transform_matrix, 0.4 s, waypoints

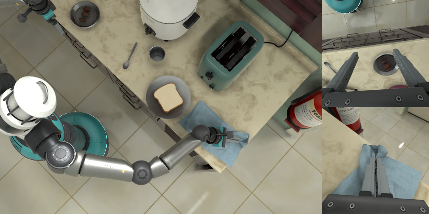R 571 -589 830, 51 -56 -66, -77 -64 -5, 3. L 334 266 988, 0 0 -100, 0 100 0, 80. Camera 239 -454 2188, 14 14 -98, 72 -69 1
right matrix: 0.393 -0.765 0.510 0.571 -0.529 -0.642 -0.555 -0.589 0.752 -0.052 -0.657 0.830; gripper: 0.003
left matrix: -1.000 0.000 0.001 0.334 0.000 1.000 0.000 0.266 -0.001 0.000 -1.000 0.988; gripper: 0.080

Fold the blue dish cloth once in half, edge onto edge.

right matrix: 0.393 -0.765 0.510 0.571 -0.529 -0.642 -0.555 -0.590 0.752 -0.052 -0.657 0.817; gripper: 0.032
left matrix: -1.000 0.000 0.000 0.334 0.000 1.000 0.000 0.266 0.000 0.000 -1.000 0.989
